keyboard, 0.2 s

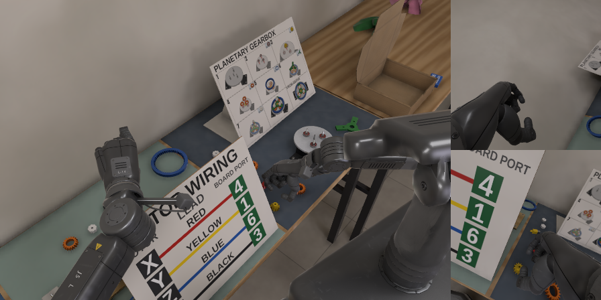R 142 900 695, -20 95 -23, -75 0 66, 15, tips 17 26 107, 17 68 108, 7 43 74, -10 40 66, -21 39 59. L -211 613 578, -27 67 69, 12 74 -67, 19, tips 16 -23 106, 17 -71 108, 6 -43 74, -10 -40 66, -21 -39 60. Base. Camera 958, 0 72 70, 100 0 0

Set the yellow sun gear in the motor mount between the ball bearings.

R> a1 f6 s2
